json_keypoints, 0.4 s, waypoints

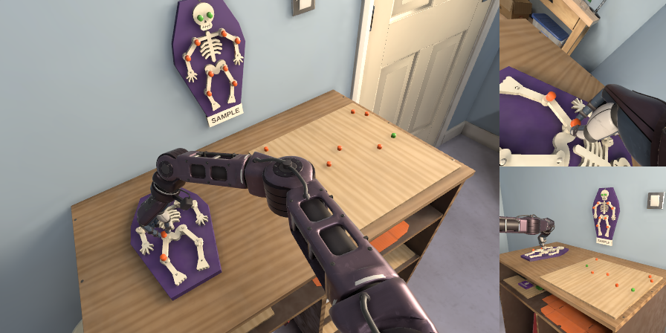R 513 -478 54, -1 0 -100, 88 48 0, 4, tips 12 25 106, 13 47 106, 5 37 59, -8 34 53, -18 34 48. Base. Camera 173 -108 640, 17 -70 -69, -99 -10 -13
{"arm": {"points": [513.7, -478.0, 173.6, 502.2, -483.4, 53.6, 523.5, -471.8, 53.5], "thumb": [12.3, 25.4, 105.6], "index": [13.4, 47.5, 106.3], "middle": [5.0, 37.1, 59.3], "ring": [-8.2, 34.1, 52.9], "little": [-18.3, 33.7, 47.8]}, "base": [0.0, 0.0, 0.000]}

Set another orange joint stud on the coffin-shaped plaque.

{"arm": {"points": [514.5, -477.9, 166.2, 505.1, -482.4, 46.2, 522.6, -472.8, 46.1], "thumb": [12.7, 32.2, 103.9], "index": [14.3, 41.6, 104.5], "middle": [5.0, 37.1, 58.4], "little": [-17.8, 33.2, 47.2]}, "base": [0.2, 0.1, 0.000]}
